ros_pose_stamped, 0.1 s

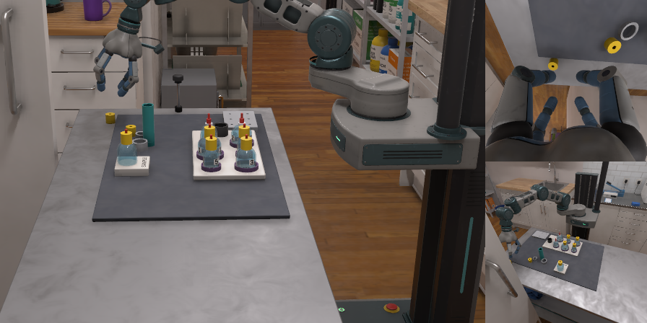R 737 -285 121, 30 2 -95, 62 76 21, 57, tips 0 -38 157, 38 0 158, 0 38 157, -38 0 158. Camera 539 1809 743, -7 -92 -38, -100 7 2
pose: {position: {x: 0.7374, y: -0.2850, z: 0.1213}, orientation: {x: 0.344, y: 0.927, z: 0.061, w: 0.138}}
gripper: {position: 0.0573}
thumb: {thumb_x: 0.0000, thumb_y: -0.0383, thumb_z: 0.1574}
index: {index_x: 0.0380, index_y: 0.0000, index_z: 0.1575}
middle: {middle_x: 0.0000, middle_y: 0.0380, middle_z: 0.1572}
ring: {ring_x: -0.0380, ring_y: 0.0000, ring_z: 0.1575}

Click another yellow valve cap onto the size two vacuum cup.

pose: {position: {x: 0.7644, y: -0.3117, z: 0.0853}, orientation: {x: 0.343, y: 0.924, z: 0.070, w: 0.155}}
gripper: {position: 0.0575}
thumb: {thumb_x: 0.0000, thumb_y: -0.0380, thumb_z: 0.1574}
index: {index_x: 0.0382, index_y: 0.0000, index_z: 0.1575}
middle: {middle_x: 0.0000, middle_y: 0.0381, middle_z: 0.1572}
ring: {ring_x: -0.0381, ring_y: 0.0000, ring_z: 0.1575}
